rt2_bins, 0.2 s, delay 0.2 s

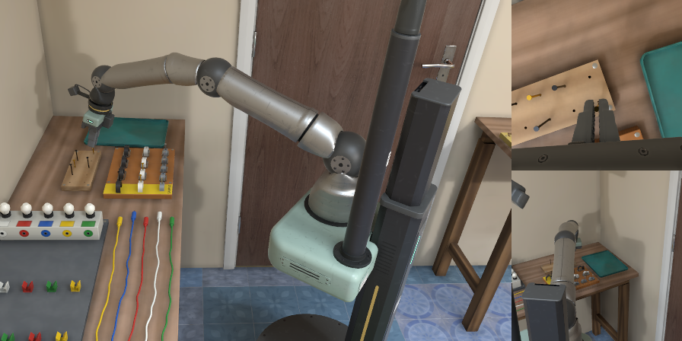R 802 117 62, 24 10 -97, 37 -93 0, 5. Base. Camera -283 1067 866, 40 -75 -53, -85 -52 8

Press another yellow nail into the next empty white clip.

0 99 117 135 131 130 140 254 128 128 128
